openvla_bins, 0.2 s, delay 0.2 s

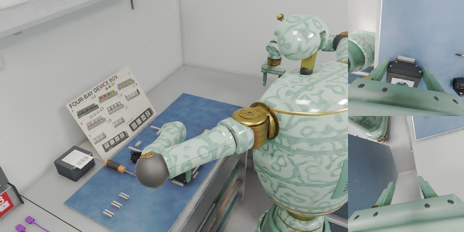R 511 -164 1566, 8 82 57, -85 -24 47, 61. L 15 231 1178, 8 82 56, -85 -24 47, 85. Base. Camera 904, -8 -82 -56

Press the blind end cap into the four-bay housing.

128 128 128 128 128 128 141 128 130 130 128 128 128 174 128 128 128
